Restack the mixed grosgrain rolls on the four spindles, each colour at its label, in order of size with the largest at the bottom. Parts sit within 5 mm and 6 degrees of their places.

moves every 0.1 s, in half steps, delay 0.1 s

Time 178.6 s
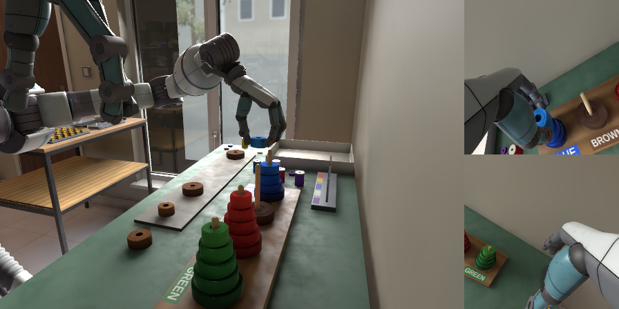C516 R456507328501600500594500466119t521486652i530630654m506630655e351517286 L522549449499600499404499528037t522472653i530416654m506414655e436527549

L529510521
L513498504t500485497i500508499
Lt500484496i500509498
Lt500488498i500507499m500506498
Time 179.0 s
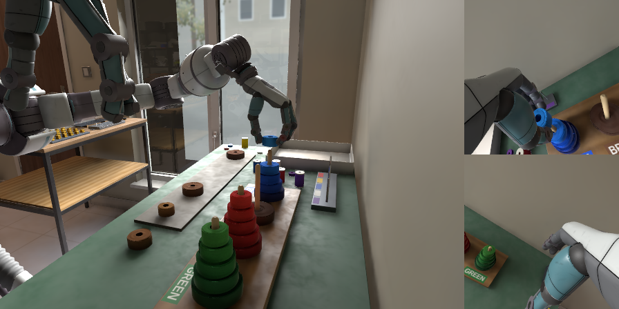C516 R456508328500600500594500466119t521486652i530630654m506630655e351518286 L526550452500600500404500527037t522472653i530416654m506414655e436528548

hold
L500506500
L498512502
L496518502
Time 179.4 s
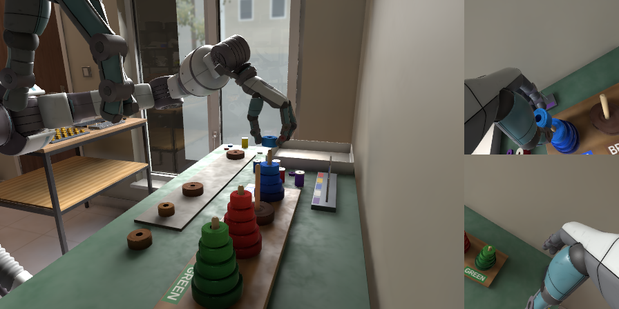C516 R456508328500600500594500466119t521486652i530630654m506630655e351518286 L526551452500600500404500527037t522473653i530416655m506414655e436528549

L498524500
L500538500
L502558500
L500560500t500487497
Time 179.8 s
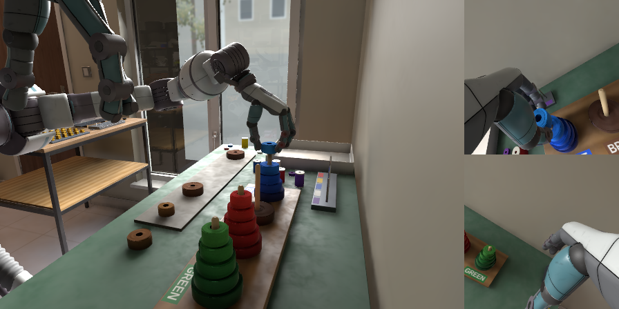C516 R456508328500600500594500466119t521486652i530630654m506630655e351518286 L526558452500600500404500527037t522473653i530416655m506414655e435531550

L500540500
L500516500
Lt500488498
hold
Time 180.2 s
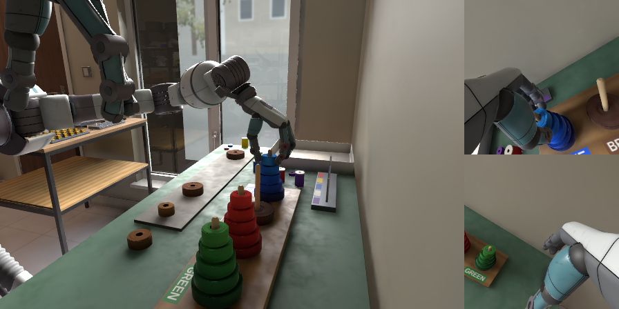C516 R456508328500600500594500466119t521486652i530630654m506630655e351518286 L526564452500600500404500527037t522473653i530416655m506414655e435534551

hold
hold
Lt500494499i500503499m500503499
L498498500t500499500i500499500m500500501
Lt500501500m500499500
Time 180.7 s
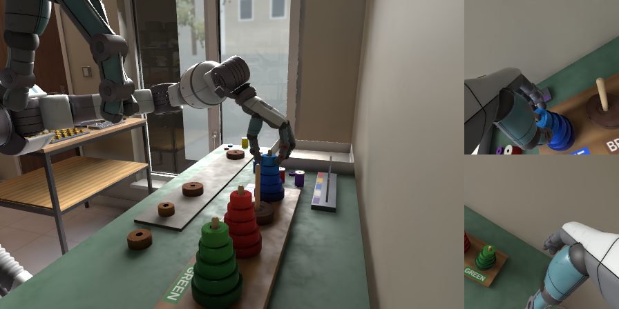C516 R456508328500600500594500466119t521486652i530630654m506630655e351518286 L526564452500600500404500527039t521473653i530415655m506414655e435534551

L500498500i500499500
Lt500501500m500499499
L500494500t500501500i500499500
L498478502t500505500i500495500m500494500e500482498
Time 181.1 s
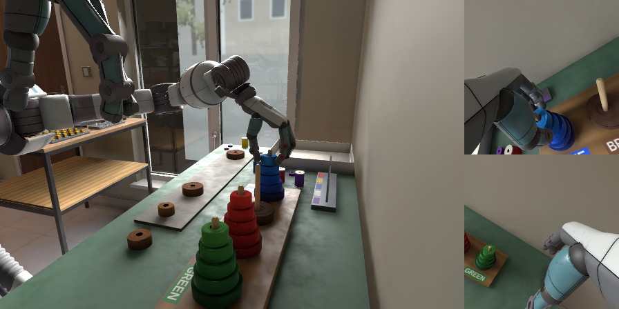C516 R456508328500600500594500466119t521486652i530630654m506630655e351518286 L526563452500600500404500527042t521475653i530414655m505412655e435534551

L497460508498498500500t500508500i500489500m500491500
L494444529t500510500i500487500m500489500
L489448554496496501500t500510500i500488500m500490500
L482470583492494501500t500511500i500489500m500490500
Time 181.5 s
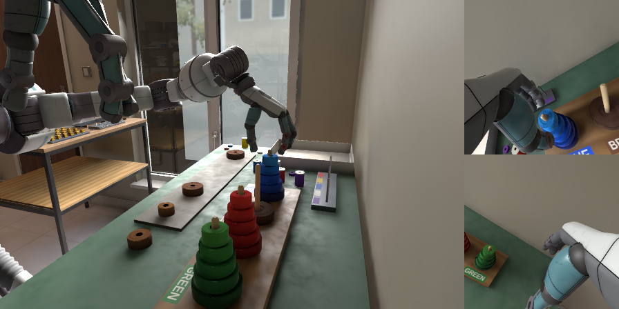C516 R456508327500600500594500466119t521486652i530630654m506630655e351518286 L525554457500600499403501526064t521485653i530400655m505400655e433530554

L479502603490492503500t500511500i500490500m500489500
L476526614490492503500t500511500i500489500m500489500
L476530612490492501500t500511500i500489500m500489500e430516583
L476534610490492501500t500511500i500489500m500489500e424514582
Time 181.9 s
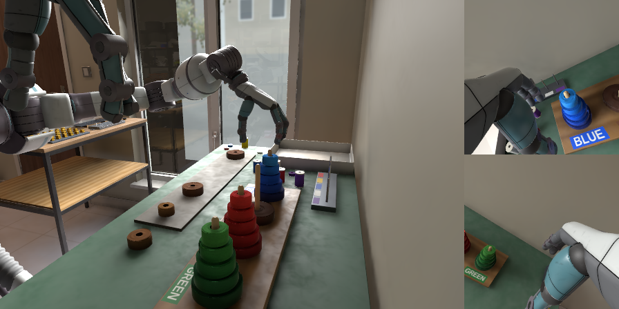C516 R456508328500600500594500466119t521486652i530630654m506630655e351518286 L521557478500600492402501520091t521498653i530387655m505387655e421534570

L475532608490492503500t500509500i500492500m500491500e425514574
L477530608490492503500t500504500e426514566
L476532610490492501500e423514562
L476534610490492501500e419510561
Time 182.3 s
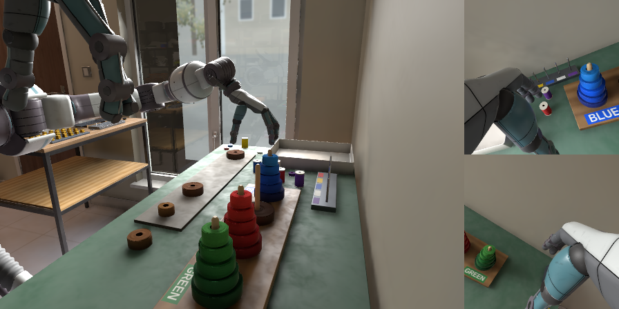C516 R456508328500600500594500466119t521486652i530630654m506630655e351518286 L516563499499599485401501515108t521507653i530378655m505378655e406536584

L476536610492492501500
L478534610492492503500
L478532610490492503500
L476532610490492501500
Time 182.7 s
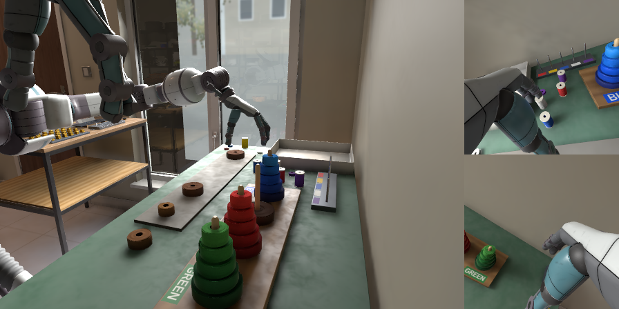C516 R456508328500600500594500466119t521486652i530630654m506630655e351518286 L512569521499598479400501509108t521506653i530378655m505378655e390538595

L476534610490492501500
L476532610490492501500
L477534608490492501500
L475534608490492501500
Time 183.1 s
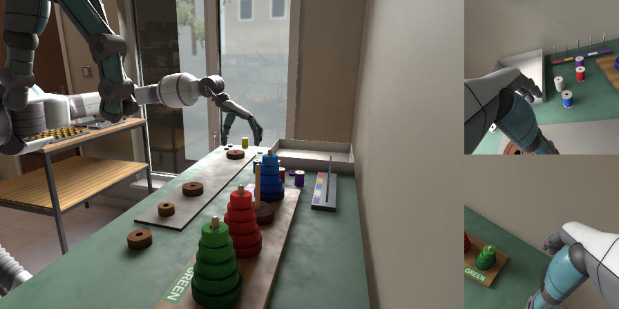C516 R456508328500600500594500466119t521486652i530630654m506630655e351518286 L507576543500596473400501504108t521506653i530378655m505378655e375537602

L477532606492492501500e444498521
L481526587494494501500e458506515
L488518562494496501500e473504507
L494510531
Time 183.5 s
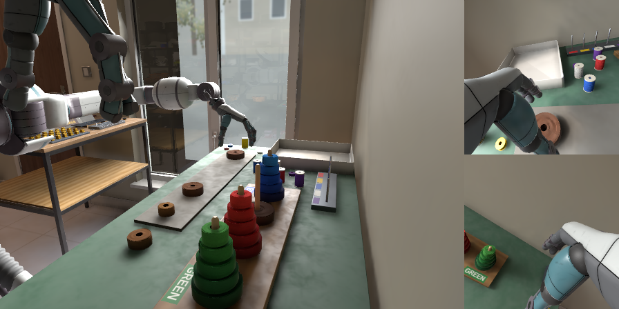C516 R456508328500600500594500466119t521486652i530630654m506630655e351518286 L503581560500595467400500500108t521506653i530379655m505378655e366537605

L497504510
hold
hold
hold
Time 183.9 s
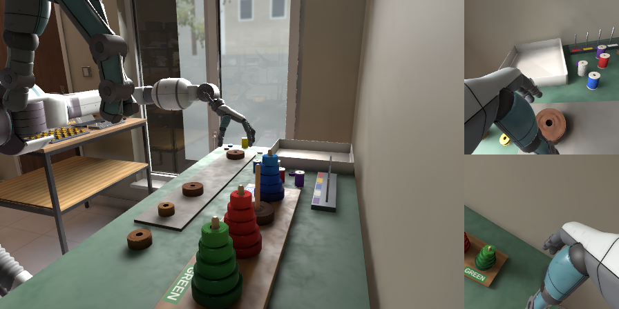C516 R456508328500600500594500466119t521486652i530630654m506630655e351518286 L503582561500594467400500499108t521506653i530379655m505378655e365537605

L501516490t500497500i500502500m500503500
L501534478t500494500i500506500m500506500
L501544476t500491500i500509500m500509500
L500540484t500490500i500510500m500511500
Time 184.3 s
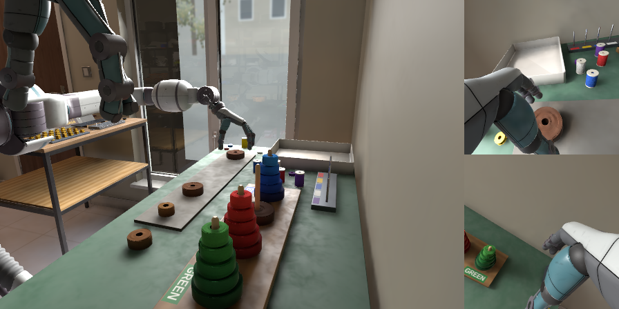C516 R456508328500600500594500466119t521486652i530630654m506630655e351518286 L503587558500594467400500499096t521500654i530385655m505384655e366537605

L499526494t500490500i500510500m500511500
L500514498t500490500i500511500m500511500
Lt500490500i500510500m500505500
Lt500492500i500503500m500501500
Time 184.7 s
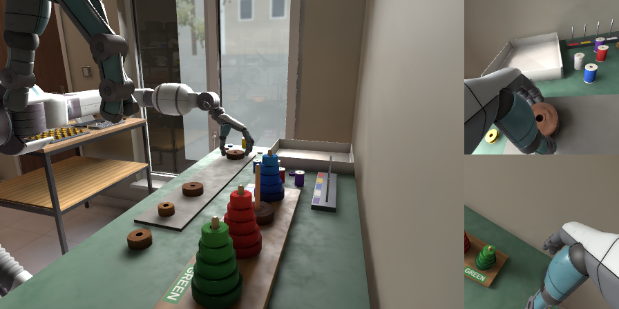C516 R456508328500600500594500466119t521486652i530630654m506630655e351518286 L503591557500594467400500499074t521490654i530397655m505395655e366537605

Lt500499500m500501500
L500498498t501493500i500505500m500504499
L500490498t501486499i499510499m501507499
L501476492t501484499i499511499m501507499
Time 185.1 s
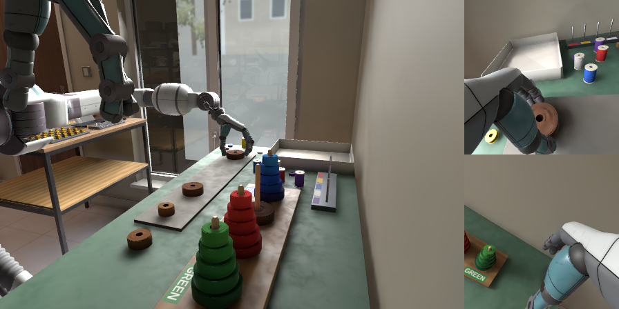C516 R456508328500600500594500466119t521486652i530630654m506630655e351518286 L503590557500594467400500499072t521489654i530397655m505396654e366537605

L502456471500502500500t501482499i500512499m500508499
L505440447500504500500i500512499m500509499
L510442418502506500500m500508499
L512452402500508500500
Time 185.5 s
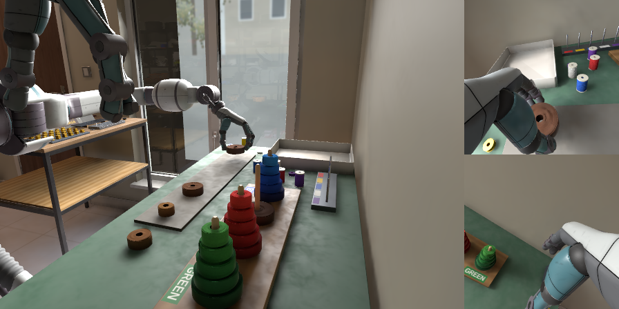C516 R456508328500600500594500466119t521486652i530630654m506630655e351518286 L504580548500595467400500501071t522489654i530398655m505397655e370537604

L512460388500508500500
L512462390500508502500
L512460388500508500500
L512460388500510500500
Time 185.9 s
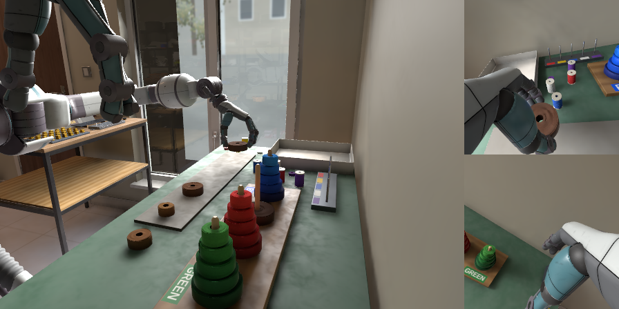C516 R456508328500600500594500466119t521486652i530630654m506630655e351518286 L506571523497595468400500508071t522489654i530398655m505397655e381538599

L512462388500510500500
L512462390500510500500
L512462390498508500500e568494463
L510460388498508500500e569488459
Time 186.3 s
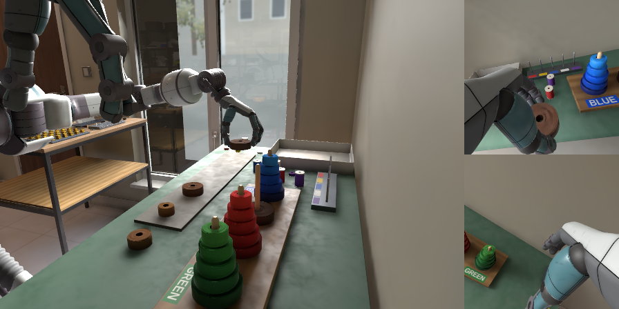C516 R456508328500600500594500466119t521486652i530630654m506630655e351518286 L508565504495595468401500513071t522489654i530398655m505397655e394538592

L512460388500508500500
L512462388500510498500
L512460388500510498500
L510462390500508500500
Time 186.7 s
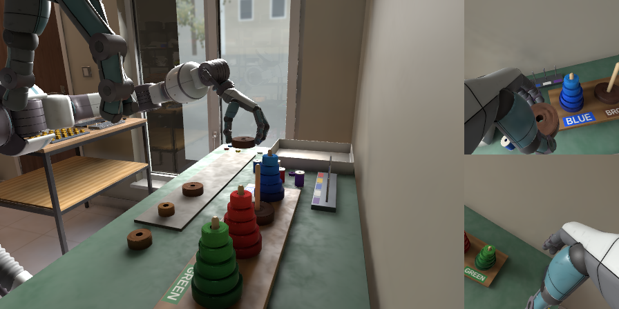C516 R456508328500600500594500466119t521486652i530630654m506630655e351518286 L510557481494595468402500520071t522489654i530398655m505397655e409536582

L512460390500508500500e572482434
L512462390500508500500e568480433
L512468388500508498500e564478431
L512480386500508498500
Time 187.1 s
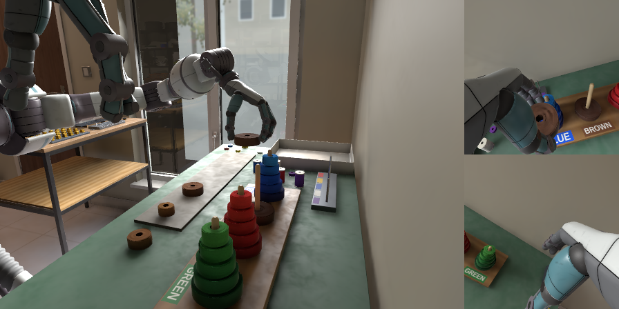C516 R456508328500600500594500466119t521486652i530630654m506630655e351518286 L512549459492595469403500525071t522489654i530398655m505397655e422533569

L513488383498510498500
L513496381498510500500
L513502381500508500500e556490416
L512504386500508500500e548490421
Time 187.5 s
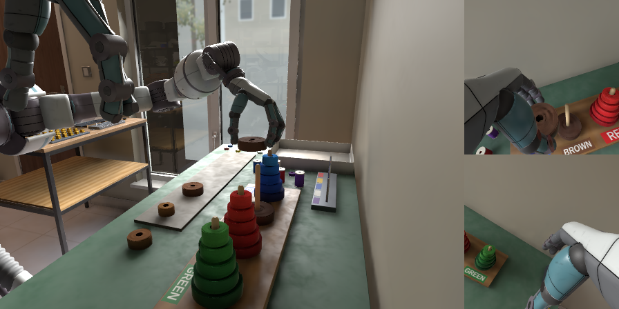C516 R456508328500600500594500466119t521486652i530630654m506630655e351518286 L514548435489595469405499531071t522489654i530398655m505397655e434531552

L508506408500506498500
L506508435500506498500t500482498
L504502467
hold
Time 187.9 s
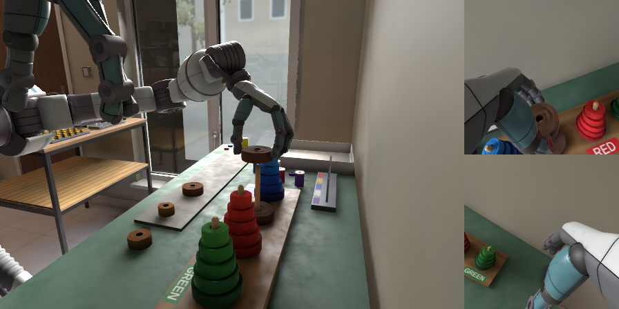C516 R456508327500600500594500466119t521486652i530630654m506630655e352519286 L515549420488595470406500535071t521489653i530398655m505397655e440531541

hold
hold
hold
L502508500
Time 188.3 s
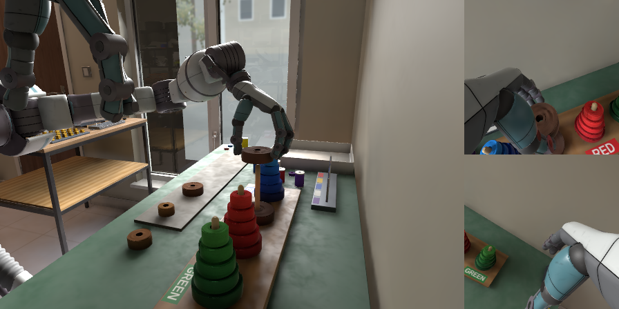C516 R456508328500600500594500466119t521486652i530630654m506630655e352519286 L515549421489595470406500535071t521489653i530398655m505397655e440531542

L502514500
L500522500
L500528500
L500538500
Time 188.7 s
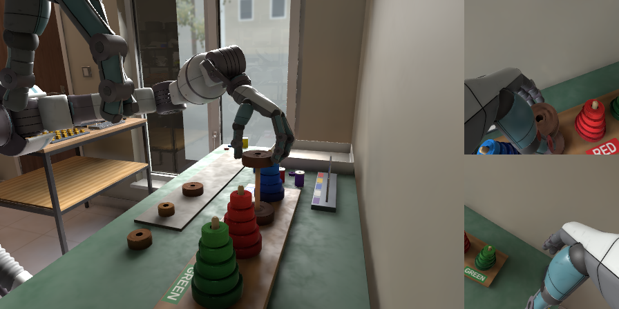C516 R456508328500600500594500466119t521486652i530630654m506630655e352519286 L516553421489595470406500535071t521489653i530398655m505397655e440533542

L500548500
L500564500e494520513
L500578502
L500584502
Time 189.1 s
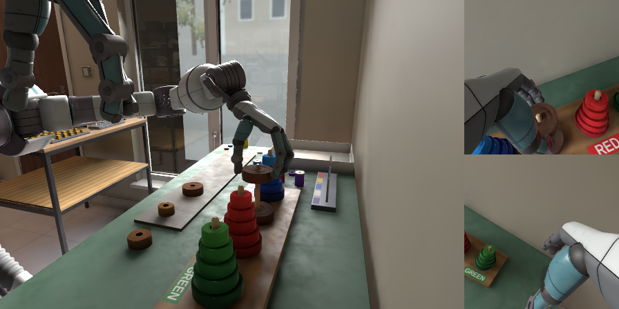C516 R456508328500600500594500466119t521486652i530630654m506630655e351518286 L516565421489595470406500535071t521489653i530398655m505397655e439537544

L498584500
L500568498
L500548500e498514502
L500530500
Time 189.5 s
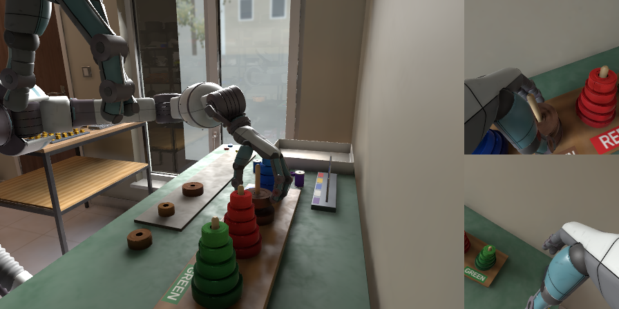C516 R456508328500600500594500466119t521486652i530630654m506630655e351518286 L516579421489595470406500535071t521489653i530398655m505397655e438543545

L500516500
L500508500
hold
hold
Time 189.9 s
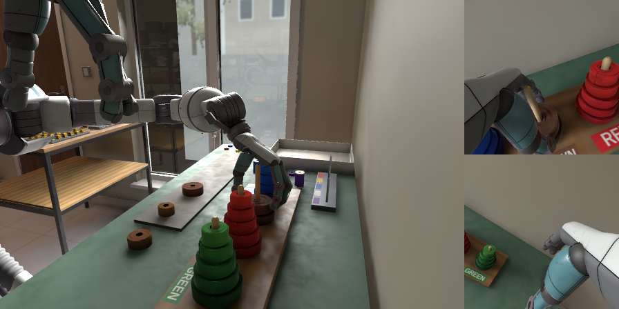C516 R456508328500600500594500466119t521486652i530630654m506630655e351518286 L516582421489595470406500535071t521489653i530398655m505397655e438544545

hold
Lt500486499i500508499m501506499
L500498500t500495500i500503500m500502500
Lt500501500i500499500m500499500
hold
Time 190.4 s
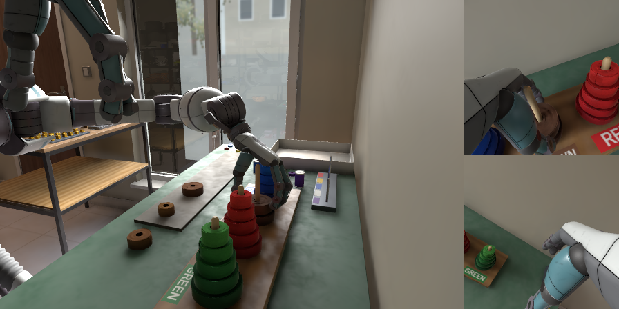C516 R456508328500600500594500466119t521486652i530630654m506630655e351518286 L516581421489595470406500535073t521490653i530398655m506396655e438543545

Li500499500m500499500
L500494500t500501500i500499500m500499500
L498478502t500503500i500497500m500497500
L495458505t500506500i500492500m500493500
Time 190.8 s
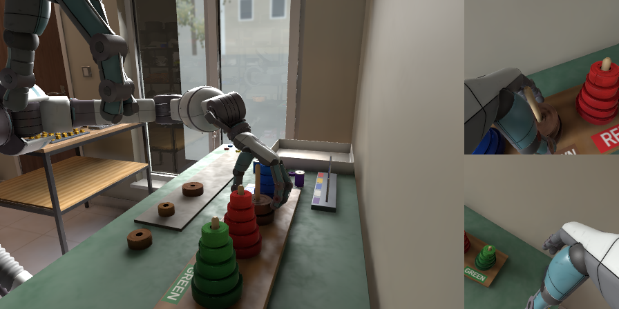C516 R456508328500600500594500466119t521486652i530630654m506630655e351518286 L516580421489595470406500535077t521492653i530396655m505394655e438543545

L489428509502498500500t500508500i500490500m500491500
L484406514t500508500i500490500m500491500e497456506
L480392519504498499500t500504500e495450509
L475394523506500499500e495450507
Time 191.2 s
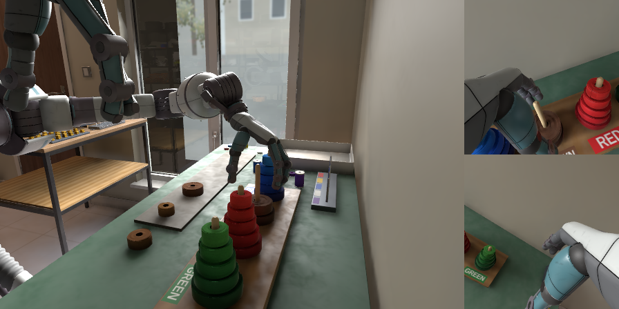C516 R456508328500600500594500466119t521486652i530630654m506630655e351518286 L513563423490595470406500534097t521501653i530384655m505384655e437536547

L464418531508498499500e488464518
L455446542510498499500e480470531
L441492556512496498500e468490550
L434524565514496496500e459498562
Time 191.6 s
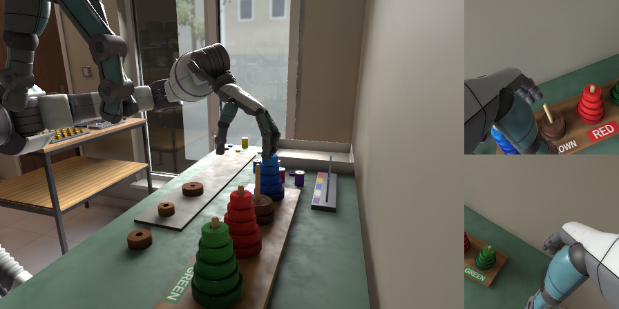C516 R456508328500600500594500466119t521486652i530630654m506630655e351518286 L504551432492597476405500532097t521501653i530383655m505383655e434530553

L428550568514496496500
L430558565514496496500
L431564563514496498500
L433564561514496498500
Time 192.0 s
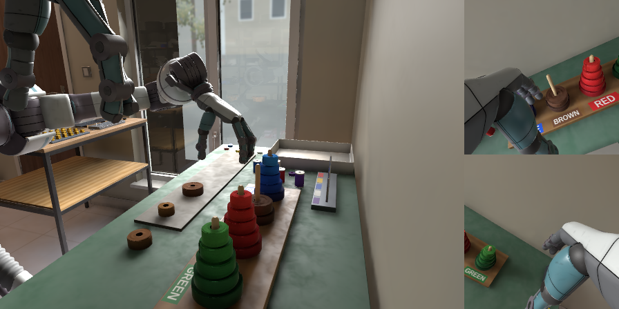C516 R456508328500600500594500466119t521486652i530630654m506630655e351518286 L491562445496599485404501529097t521501653i530383655m505383655e424533566

L433564563514498498500e451514555
L431562563514496498500e448506553
L431560563514496498500
L435558559514496498500
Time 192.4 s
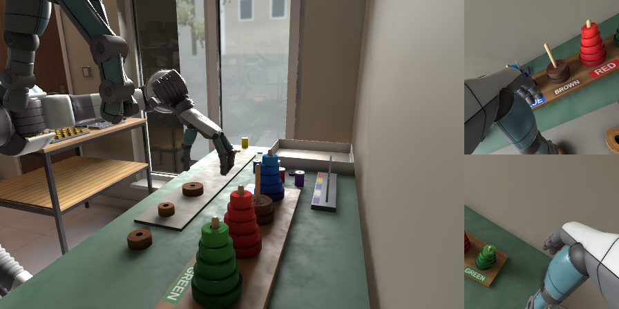C516 R456508328500600500594500466119t521486652i530630654m506630655e351518286 L477575458499600494403501526097t521501653i530383655m505383655e414535577

L448550549512498498500
L462536535508498499500
L482518518
L493506505502500502500
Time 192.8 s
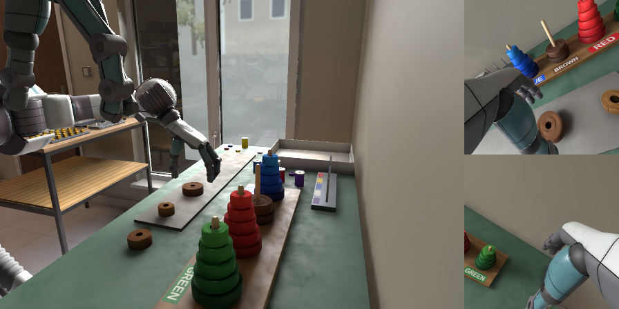C516 R456508328500600500594500466119t521486652i530630654m506630655e351518286 L469582466501600499403501525097t521501653i530383655m505383655e407538583

hold
hold
hold
L499518496t501496500i499503500m500503500
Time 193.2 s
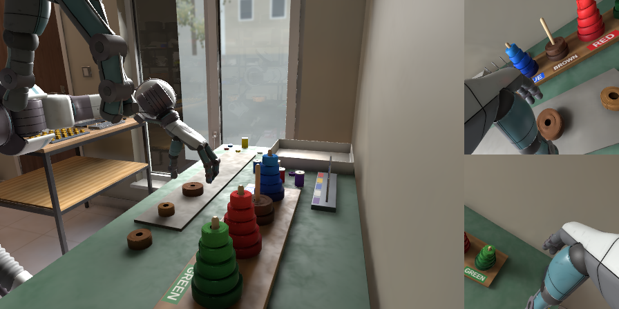C516 R456508328500600500594500466119t521486652i530630654m506630655e351518286 L469582466500600500403500525097t521501653i530384655m505383655e407538583

L499534492t501492500i499507500m500507500
L499544492t500489500i500510500m500510500
L501538494t500489500i500510500m500511500
L500528498t500489500i500510500m500511500
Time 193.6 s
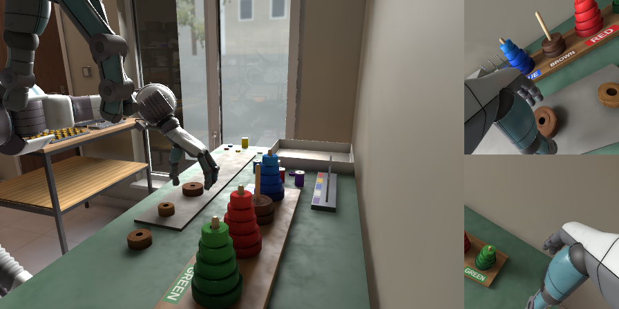C516 R456508328500600500594500466119t521486652i530630654m506630655e351518286 L469589465499600500403500525077t521490653i530393655m505393655e408540582

L500514498t500489500i500511500m500511500
L500506500t500499500i500501500m500501500
Lt500496500i500502500m500500499
L500502500t500490499i500505499m501502499
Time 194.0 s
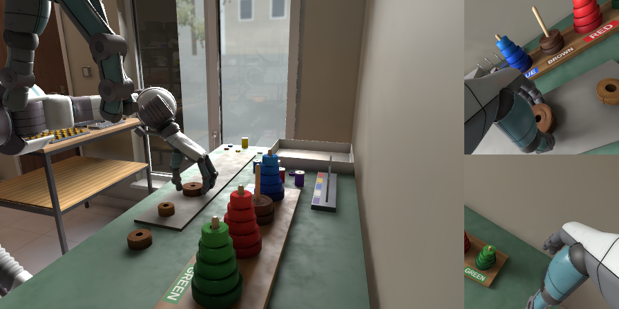C516 R456508328500600500594500466119t521486652i530630654m506630655e351518286 L469591465500600500403500525064t522484653i530400655m505399655e408540582

L500498500t501482498i500512499m501507499
L502488498
L505472493t501483498i500511499m500509499
L522448479m500509499e526478479
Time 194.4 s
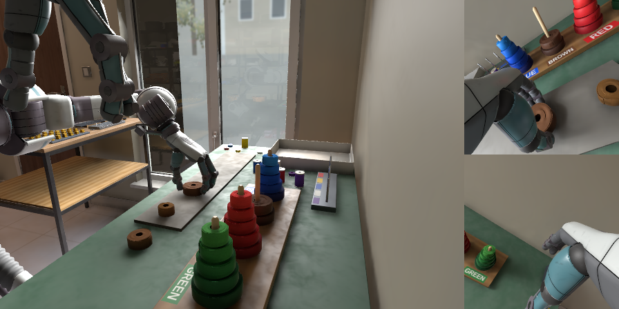C516 R456508328500600500594500466119t521486652i530630654m506630655e351518286 L469589464500600500403500525059t522481653i530403655m506401654e409540582

L540428463502502500500
L558418446502504500500
L564424435500504500500
L572426432500504498500
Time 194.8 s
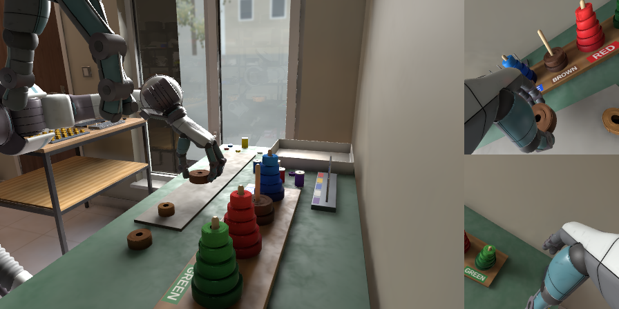C516 R456508328500600500594500466119t521486652i530630654m506630655e351518286 L481573453499600500404499527059t522481653i530404655m506401655e420535572

L572428432500504498500e563472425
L572426432500506498500e559464422
L572426430e553464425
L572426430500504498500
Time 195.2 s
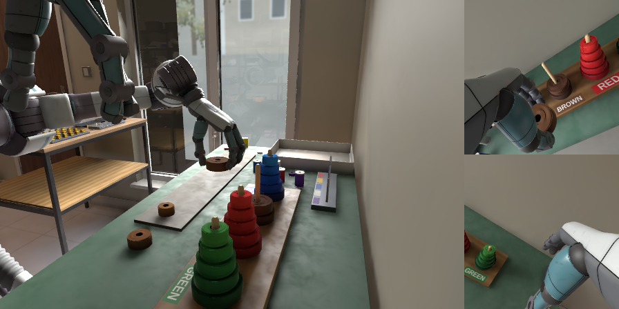C516 R456508328500600500594500466119t521486652i530630654m506630655e351518286 L494560441500600500405499530059t522481653i530404655m506401655e431529556

L572434430500504498500
L577450428500506498500
L581470425500506498500e543482410
L568492435e533488425
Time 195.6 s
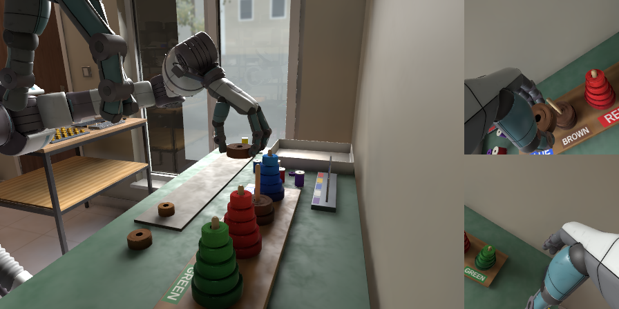C516 R456508328500600500594500466119t521486652i530630654m506630655e351518286 L508549426499600500406499534059t522481653i530404655m506401655e441524538

L550504451500502498500e521492447
L527508474e509502477
hold
hold
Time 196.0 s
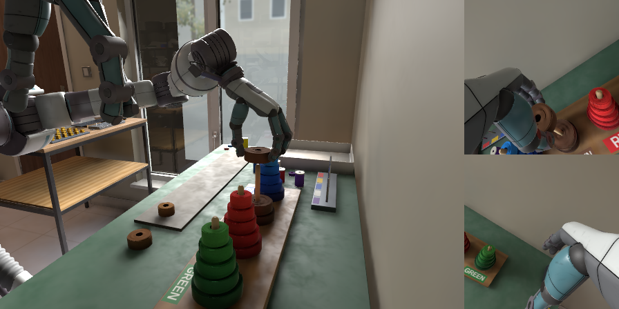C516 R456508328500600500594500466119t521486652i530630654m506630655e351518286 L515550420499600500406499535059t522481653i530404655m506401655e444523530

hold
hold
L500510500
L500516500
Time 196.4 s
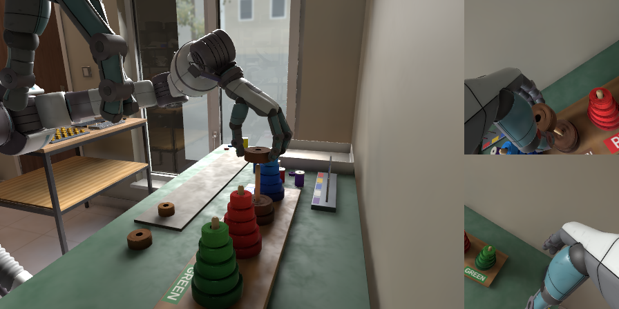C516 R456508328500600500594500466119t521486652i530630654m506630655e351518286 L515550420500600500406500535059t522481653i530404655m506401655e444524531

L498524502
L498528500
L500542500
L500554500
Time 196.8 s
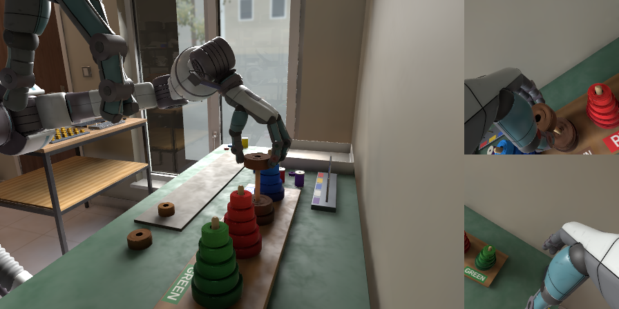C516 R456508328500600500594500466119t521486652i530630654m506630655e351518286 L515556420500600500406500535059t522481653i530404655m506401655e444527532

L500574502e498528512
L500584500
L500576500
L500556500
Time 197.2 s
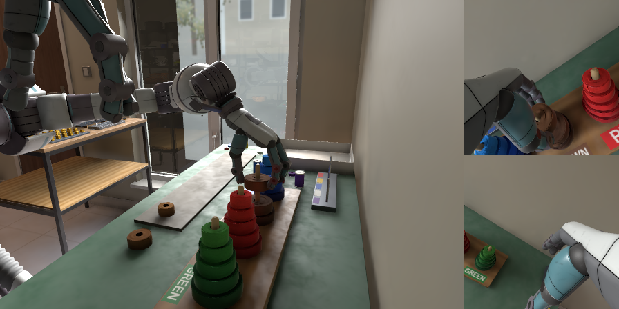C516 R456508328500600500594500466119t521486652i530630654m506630655e351518286 L515571420500600501406500535059t522481653i530404655m506401655e443533533

L500532500
L500520500
hold
hold
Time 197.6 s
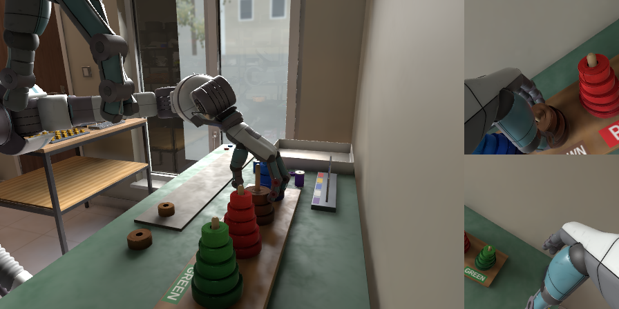C516 R456508328500600500594500466119t521486652i530630654m506630655e351518286 L515576420500600500406500535059t522481653i530404655m506401655e443535534

hold
Lt501486499i499507499m500506499
Lt500495500i500503500m500502500
L500498500t500501500i500499500m500499500
hold
Lt500501500i500499500m500499500
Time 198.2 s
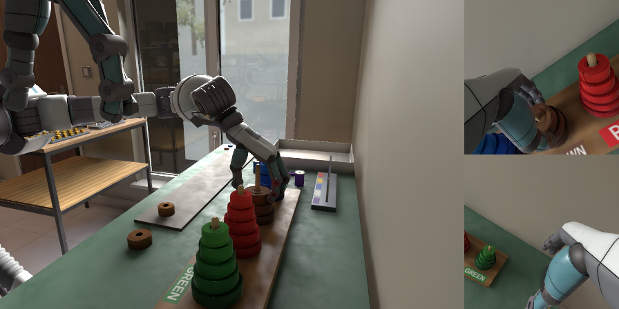C516 R456508328500600500594500466119t521486652i530630654m506630655e351518286 L515576420500600501406500535061t522483653i530402655m506400655e443535534

L500496500i500499500m500499500
L498480498t500503500i500497500m500497500
L494456497t500507500i500493500m500494500e500474498
L485426496500502500500t500509500i500490500m500491500
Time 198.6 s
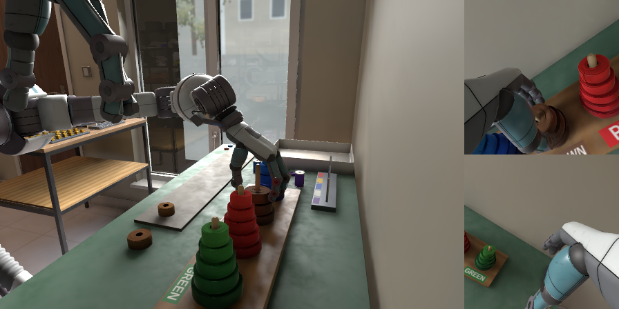C516 R456508328500600500594500466119t521486652i530630654m506630655e351518286 L515574420500600500406500535066t522485653i530400655m506398655e443533534

L477404493t500509500i500490500m500491500
L466398490500502500500m500495500
Re498500500 L456412487500502500500e497458494
L437454484500504500500e495472505
